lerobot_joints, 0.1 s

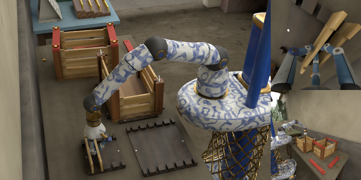R joints -14 61 -7 72 8 48 5, 626 98 830, 0 0 -100, 100 0 0, 18, tips 0 -15 147, 15 9 147, -16 9 147. Torso joints 580. Base. Camera 747 1199 1953, -21 -78 -59, -97 26 0
{"j1.pos": -13.7, "j2.pos": 60.9, "j3.pos": -6.6, "j4.pos": 72.0, "j5.pos": 8.0, "j6.pos": 47.5, "j7.pos": 4.8, "grip.pos": 13, "thumb_x.pos": 0.0, "thumb_y.pos": -15.3, "thumb_z.pos": 147.3, "index_x.pos": 15.4, "index_y.pos": 9.0, "index_z.pos": 146.9, "middle_x.pos": -15.5, "middle_y.pos": 8.9, "middle_z.pos": 146.9, "t1.pos": 580.0, "forward.pos": 0.0, "left.pos": 0.0, "turn_left.pos": 0.0}

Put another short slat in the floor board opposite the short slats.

{"j1.pos": -13.7, "j2.pos": 60.9, "j3.pos": -6.7, "j4.pos": 72.0, "j5.pos": 8.0, "j6.pos": 47.5, "j7.pos": 4.8, "grip.pos": 7, "thumb_x.pos": 0.0, "thumb_y.pos": -12.2, "thumb_z.pos": 146.8, "index_x.pos": 12.6, "index_y.pos": 7.1, "index_z.pos": 146.4, "middle_x.pos": -10.9, "middle_y.pos": 6.2, "middle_z.pos": 146.6, "t1.pos": 580.0, "forward.pos": 0.1, "left.pos": 0.0, "turn_left.pos": 0.0}
